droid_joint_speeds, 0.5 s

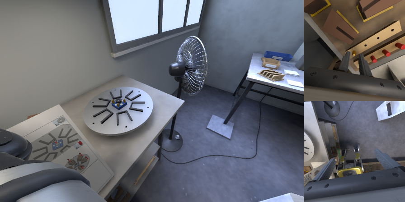R joints 149 32 -117 94 -42 97 -127, 375 -149 1286, 0 0 -100, 0 -100 0, 110. L joints 41 137 -137 87 -7 37 -82, -187 599 944, 0 0 -100, 58 -82 0, 25. Torso joints 469. Base. Head 28 41. Camera 115 39 1351, 67 36 -65, 47 -88 0

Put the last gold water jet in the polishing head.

[0.00, 0.00, 0.00, 0.00, 0.00, 0.00, 0.00, 0.00, 0.10, -0.06, -0.07, -0.03, 0.00, -0.06, 0.00, 0.77, 0.000, 0.000, 0.000, 0.000, 0.00, 0.00]
